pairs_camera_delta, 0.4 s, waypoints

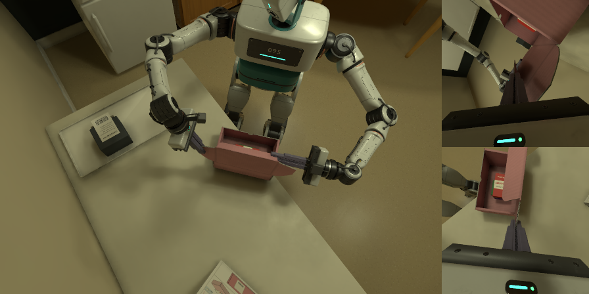R -67 8 919, 33 44 84, -24 90 -37, 2. L 182 32 897, -97 -23 8, -20 94 28, 2. Base. Camera 1808, 1 -38 -92

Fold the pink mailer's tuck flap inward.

R: position x=+2 y=-10 z=+5 rotation rx=-6.3 ry=-1.5 rz=+0.5 grip=-2 | L: position x=+7 y=-27 z=+3 rotation rx=+14.9 ry=+4.0 rz=-1.2 grip=-2 | base forward=+0 left=+0 turn_left=+0.0
